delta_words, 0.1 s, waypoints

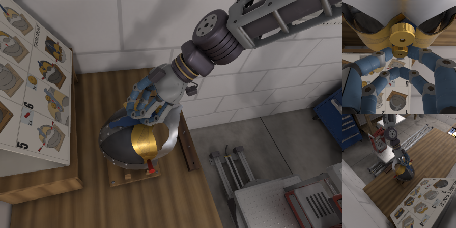R -20 428 277, -59 78 -20, 32 -1 -95, 17, tips 18 -15 145, 18 18 146, -18 5 145, -18 -4 145. Base. Camera 702, 13 83 54, 99 -15 0

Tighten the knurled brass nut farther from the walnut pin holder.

R up 1 cw 7 close 15t501533479i500451465m500457462r500543462
